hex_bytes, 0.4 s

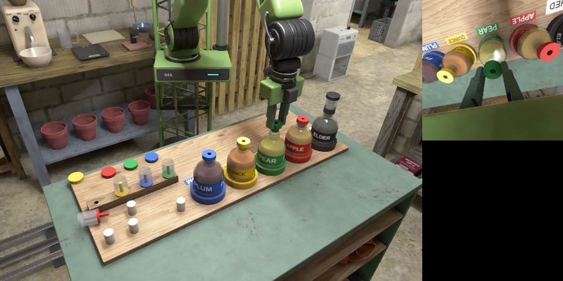R 190 481 761, 0 100 0, 84 0 54, 32. Base. Camera 638, 1 58 82, 100 -2 0

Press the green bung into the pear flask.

80A7FF8DE800800800FFF800800800
